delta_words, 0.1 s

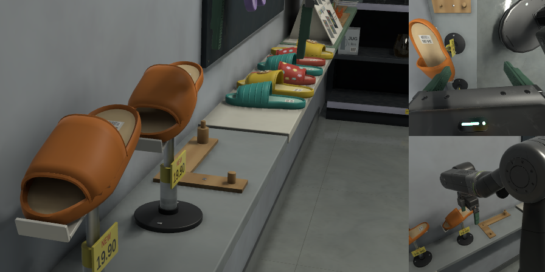R 82 176 965, -5 100 1, 98 5 -18, 110. Camera 464, 1 31 95, 100 -2 0

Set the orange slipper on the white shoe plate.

done
